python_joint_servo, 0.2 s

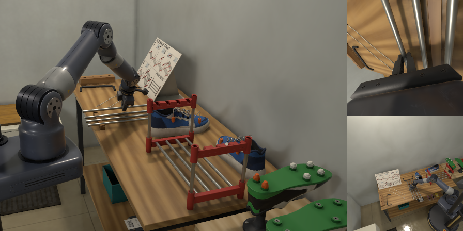R joints -29 67 61 38 37 15, 587 388 39, 12 49 -86, -21 -84 -50, 11. Torso joints 517. Base. Camera -290 -1157 765, 56 73 -39, 80 -59 5
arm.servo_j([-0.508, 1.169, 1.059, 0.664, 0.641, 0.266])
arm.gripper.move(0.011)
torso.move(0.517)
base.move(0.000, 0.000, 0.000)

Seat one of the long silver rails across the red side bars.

arm.servo_j([-0.485, 1.064, 1.154, 0.644, 0.633, 0.310])
arm.gripper.move(0.000)
